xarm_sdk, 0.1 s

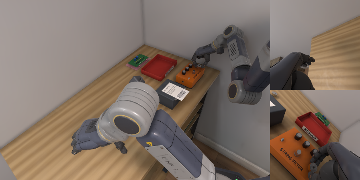R 289 -518 74, 0 0 -100, 97 -23 0, 20, tips 15 29 124, 23 64 125, 6 64 125, -10 43 56, -22 42 51. L 553 154 277, 0 0 -100, -100 0 0, 96, tips 15 12 123, 21 -106 124, 4 -106 125, -13 -107 122, -28 -104 102. Base. Camera 375 325 697, 26 -66 -71, -96 -28 -9
right.set_servo_cartesian([288.7, -517.7, 73.7, -179.8, 0.2, 76.4])
right.set_gripper_position(175)
right.move_thumb(14.7, 29.2, 124.3)
right.move_index(23.3, 64.0, 125.4)
right.move_middle(6.2, 64.0, 125.5)
right.move_ring(-10.2, 42.7, 55.7)
right.move_little(-22.0, 41.6, 51.0)
left.set_servo_cartesian([553.1, 153.8, 276.6, 179.9, 0.1, -90.0])
left.set_gripper_position(850)
left.move_thumb(15.0, 12.0, 123.1)
left.move_index(21.1, -105.7, 124.2)
left.move_middle(4.0, -106.2, 125.3)
left.move_ring(-12.6, -106.9, 121.5)
left.move_little(-28.2, -104.4, 102.2)
base.move(0.0, 0.0, 0.0)

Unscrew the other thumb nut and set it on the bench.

right.set_servo_cartesian([288.8, -517.1, 72.7, -179.7, 0.2, 57.4])
right.set_gripper_position(220)
right.move_thumb(14.7, 27.6, 124.1)
right.move_index(22.7, 66.3, 125.5)
right.move_middle(6.2, 66.8, 125.3)
right.move_ring(-10.3, 42.7, 55.7)
right.move_little(-21.2, 40.8, 51.7)
left.set_servo_cartesian([552.9, 154.0, 276.6, 179.9, 0.0, -90.0])
base.move(-0.2, 0.0, 0.0)
